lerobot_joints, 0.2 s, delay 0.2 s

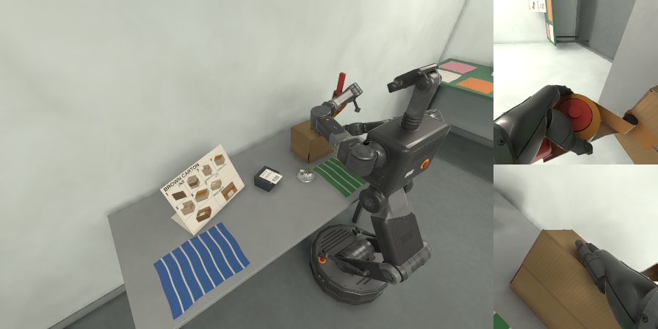R joints 47 40 -71 123 2 -66 67, 461 -60 945, 39 15 -91, 87 27 42, 27, tips 56 104 74, 27 142 99, 4 150 106, -17 142 100, -40 123 85. L joints 91 -12 -85 70 51 -57 -18, 530 -244 1106, 75 10 -66, 0 99 14, 96, tips 15 9 123, 21 -112 120, 4 -110 125, -13 -107 122, -28 -106 101. Torso joints 348. Base. Camera -389 914 1876, 67 -33 -67, -50 -86 -8
{"right_j1.pos": 46.6, "right_j2.pos": 39.6, "right_j3.pos": -71.5, "right_j4.pos": 123.2, "right_j5.pos": 1.8, "right_j6.pos": -65.9, "right_j7.pos": 67.3, "right_grip.pos": 28, "right_thumb_x.pos": 56.0, "right_thumb_y.pos": 104.1, "right_thumb_z.pos": 73.9, "right_index_x.pos": 26.6, "right_index_y.pos": 141.8, "right_index_z.pos": 98.6, "right_middle_x.pos": 4.0, "right_middle_y.pos": 150.5, "right_middle_z.pos": 105.5, "right_ring_x.pos": -17.5, "right_ring_y.pos": 141.8, "right_ring_z.pos": 100.5, "right_little_x.pos": -40.2, "right_little_y.pos": 123.4, "right_little_z.pos": 84.7, "left_j1.pos": 91.4, "left_j2.pos": -12.0, "left_j3.pos": -84.9, "left_j4.pos": 69.7, "left_j5.pos": 50.7, "left_j6.pos": -57.0, "left_j7.pos": -18.2, "left_grip.pos": 100, "left_thumb_x.pos": 14.8, "left_thumb_y.pos": 8.6, "left_thumb_z.pos": 123.2, "left_index_x.pos": 20.6, "left_index_y.pos": -111.7, "left_index_z.pos": 120.5, "left_middle_x.pos": 3.8, "left_middle_y.pos": -109.6, "left_middle_z.pos": 125.1, "left_ring_x.pos": -12.7, "left_ring_y.pos": -107.3, "left_ring_z.pos": 122.0, "left_little_x.pos": -28.4, "left_little_y.pos": -105.5, "left_little_z.pos": 101.0, "t1.pos": 347.6, "forward.pos": 0.0, "left.pos": 0.0, "turn_left.pos": 0.0}

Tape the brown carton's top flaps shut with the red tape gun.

{"right_j1.pos": 44.6, "right_j2.pos": 40.2, "right_j3.pos": -71.6, "right_j4.pos": 129.2, "right_j5.pos": 0.4, "right_j6.pos": -71.0, "right_j7.pos": 67.8, "right_grip.pos": 30, "right_thumb_x.pos": 56.0, "right_thumb_y.pos": 104.5, "right_thumb_z.pos": 74.1, "right_index_x.pos": 26.6, "right_index_y.pos": 143.4, "right_index_z.pos": 97.1, "right_middle_x.pos": 4.2, "right_middle_y.pos": 152.6, "right_middle_z.pos": 102.3, "right_ring_x.pos": -17.6, "right_ring_y.pos": 144.3, "right_ring_z.pos": 98.1, "right_little_x.pos": -39.9, "right_little_y.pos": 123.2, "right_little_z.pos": 84.6, "left_j1.pos": 91.0, "left_j2.pos": -11.7, "left_j3.pos": -84.9, "left_j4.pos": 70.2, "left_j5.pos": 50.0, "left_j6.pos": -56.3, "left_j7.pos": -17.3, "left_grip.pos": 93, "left_thumb_x.pos": 16.4, "left_thumb_y.pos": -16.7, "left_thumb_z.pos": 125.1, "left_index_x.pos": 18.5, "left_index_y.pos": -87.4, "left_index_z.pos": 126.5, "left_middle_x.pos": 4.9, "left_middle_y.pos": -91.1, "left_middle_z.pos": 126.9, "left_ring_x.pos": -11.7, "left_ring_y.pos": -95.1, "left_ring_z.pos": 124.7, "left_little_x.pos": -28.3, "left_little_y.pos": -105.6, "left_little_z.pos": 101.0, "t1.pos": 347.6, "forward.pos": 0.0, "left.pos": 0.0, "turn_left.pos": 0.0}
